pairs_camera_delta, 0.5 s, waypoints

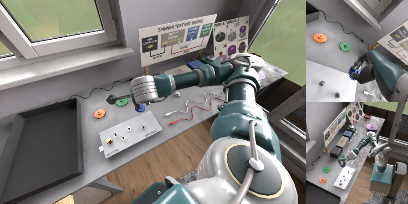R -72 16 561, 0 64 77, -32 -73 60, 11, tips 15 30 124, 23 53 124, 7 59 125, -10 43 57, -21 41 52. Base. Camera 557, 0 -64 -77

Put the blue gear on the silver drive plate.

position x=-82 y=+65 z=-44 rotation rx=-0.2 ry=-4.3 rz=-5.1 grip=-10 thumb thumb_x=-2 thumb_y=+6 thumb_z=-2 index index_x=+0 index_y=+0 index_z=+1 middle middle_x=-1 middle_y=-5 middle_z=-3 ring ring_x=+0 ring_y=+0 ring_z=+0 little little_x=+1 little_y=+0 little_z=+0
